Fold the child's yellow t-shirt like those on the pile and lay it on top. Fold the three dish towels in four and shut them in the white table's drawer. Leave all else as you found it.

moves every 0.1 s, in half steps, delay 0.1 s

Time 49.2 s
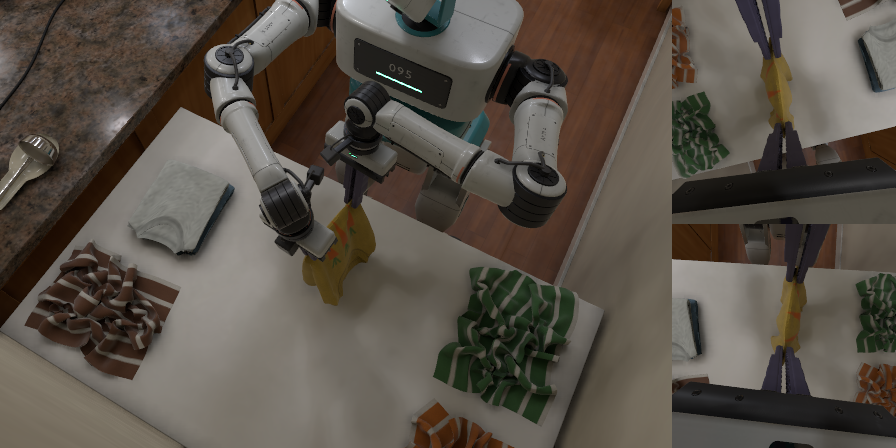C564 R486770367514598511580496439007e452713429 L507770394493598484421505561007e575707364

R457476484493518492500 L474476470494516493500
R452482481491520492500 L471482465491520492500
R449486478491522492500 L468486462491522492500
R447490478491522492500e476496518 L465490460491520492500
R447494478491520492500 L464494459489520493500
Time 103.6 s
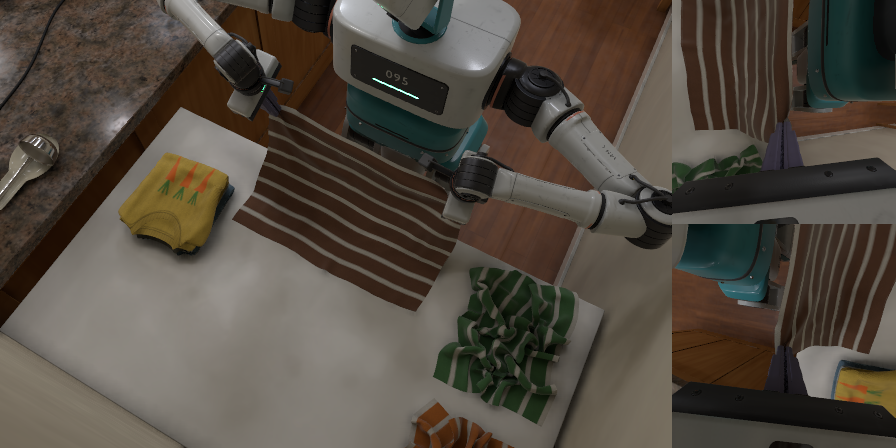C564 R466777457517594529453534418003e413721500 L562782402505593535534465587002e631727363

R498476501 L502482501
R501486502 L502490499
R500494500502500499500 L500496500
R498498501
hold
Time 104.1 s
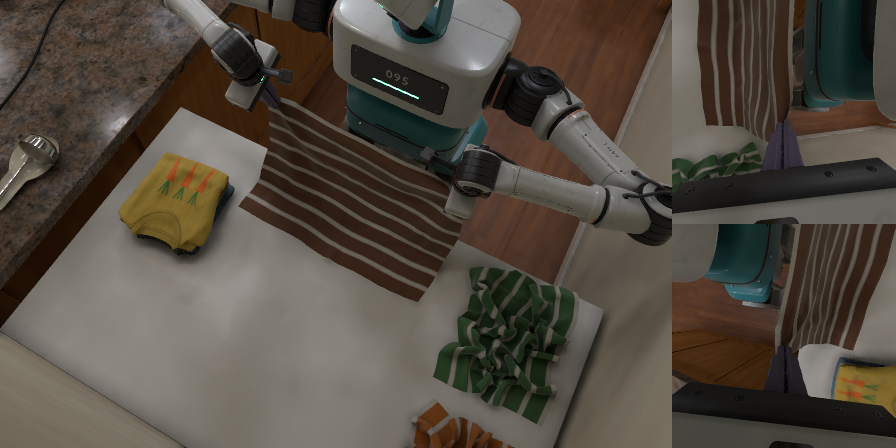C564 R466772457517594530453534418003e413719499 L562778403506593535534465587002e631725363

hold
L502500499
R500500500
hold
L500500500499500498500
hold
R498508501 L499506498
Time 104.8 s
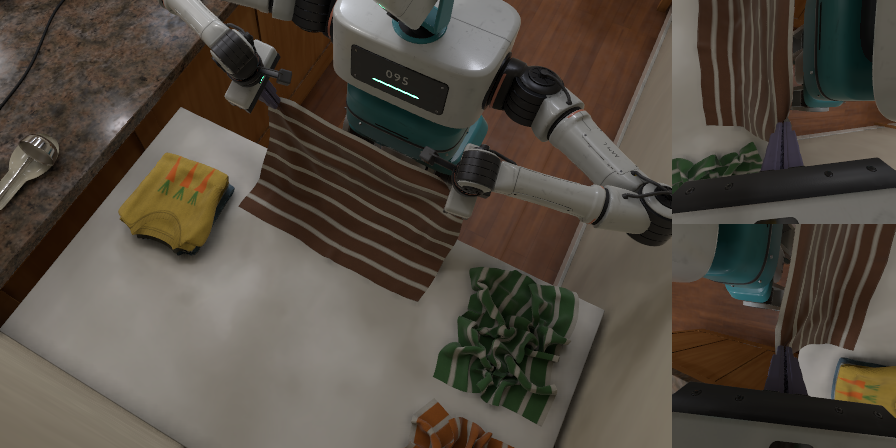C564 R466772457517594530454535419003e413719499 L562778403506593535534465587002e630725363

R498518499 L499512496
R497528497 L498518492
R496536493 L495524489500500500500
R493540492 L495528489502500501500
R493540492e498504501 L494530487
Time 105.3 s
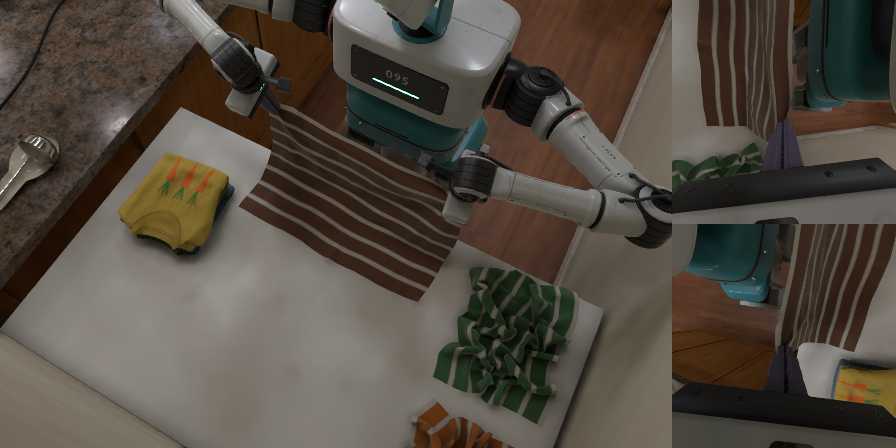C564 R465779456517594530454535419003e413722499 L561783401506593536534464587002e630728363

R493538492498498501500e499504498 L494530487
R492536488 L494528487
R490536488 L492528486
R490536486 L491530484
R492536486 L490530482500500500500
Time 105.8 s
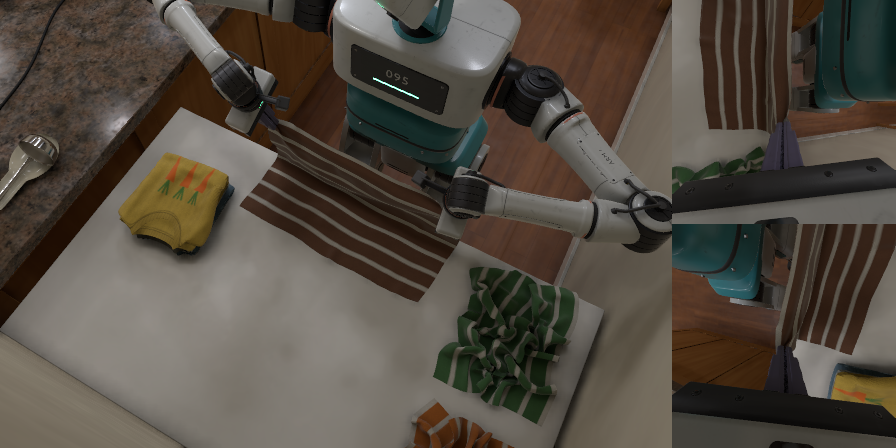C564 R463790453517594530454535418003e412725497 L559791398506593537534464587002e629731362

R491534484500500500500 L490530480
R488534481 L490530480
R487534479500500500500 L489530478500500500500
R487532479 L487532479
R485532477502500499500 L487532479501500498500
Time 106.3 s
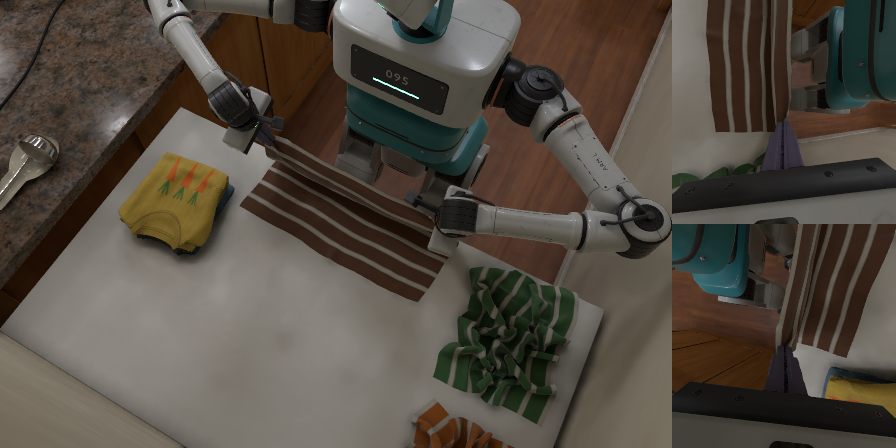C564 R460800449518594531454535418003e412728492 L555800392506593537534463587002e626735360

R485532477 L489530476
R487532479 L489530476
R487530479 L487530477
R485530477501500502500 L487530477500500500500
R485530477e501502475 L486530475e483504493
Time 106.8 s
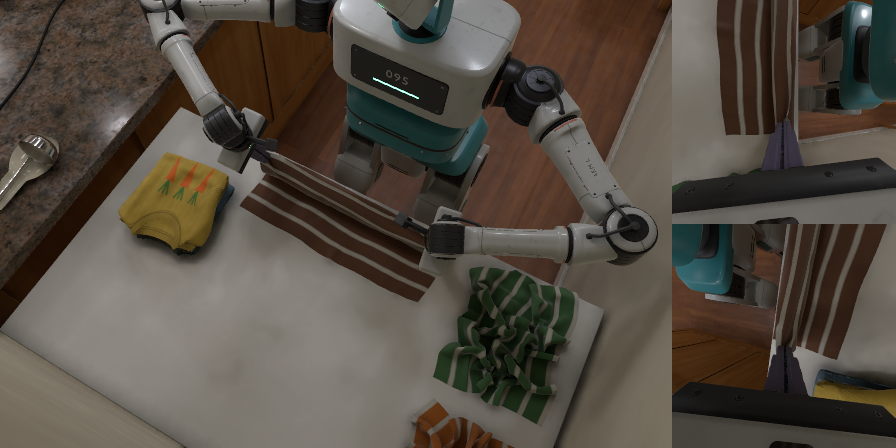C564 R456808443518593532454537419003e412731486 L552808386507592538533462586002e622738359

R486528475500500500500 L486530475
R486528475 L487528477500500500500
R485528477500500500500 L489528476
R486528475502500499500 L488528474502500499500
R486528475 L486528475
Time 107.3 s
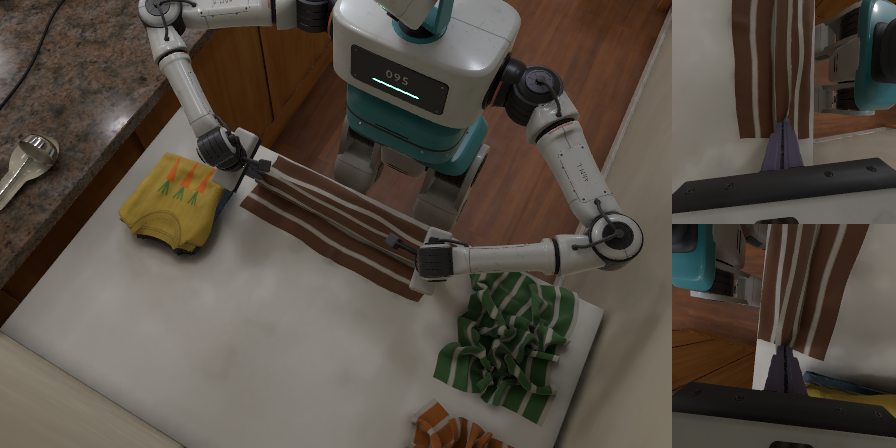C564 R453816436519593533455538419003e412733479 L548817379507592539533461586002e617741357

R484528476502500499500 L486528475501500498500
R484528476502500499500 L486528473
R486528475 L486526473501500498500
R486526475502500499500 L488526474
R487522479 L490520480500500500500
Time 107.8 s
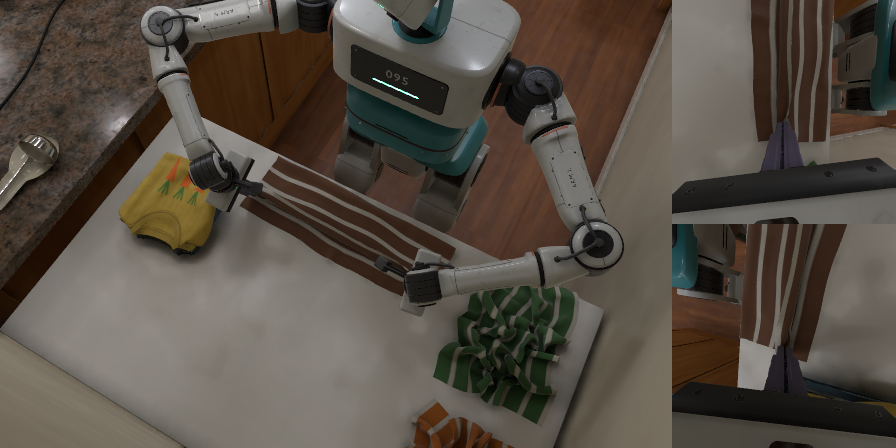C564 R449824429520592535455540420003e414737471 L544824372508591542532458585002e609745356

R492514486 L493514485500500500500
R496506493 L498506492
R498502499 L499502498
hold
hold
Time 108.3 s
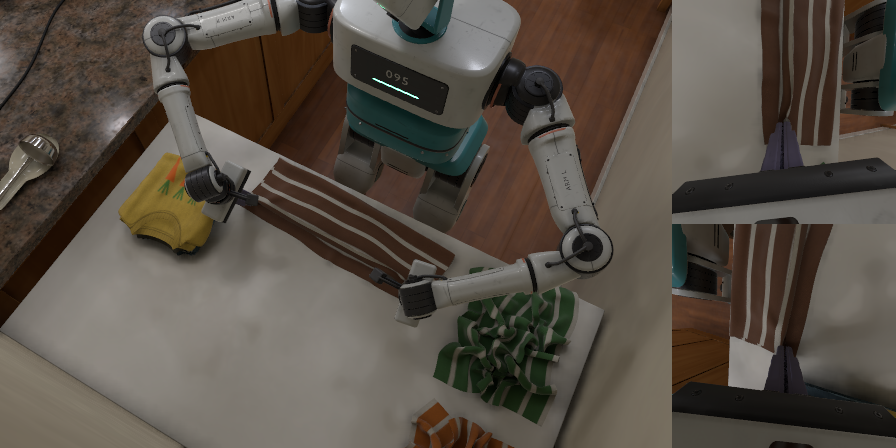C564 R447827426520591535455541420003e414738470 L542827370508591542532458585002e608746356

R498500501500500500534 L502500499500500500538
hold
hold
hold
hold
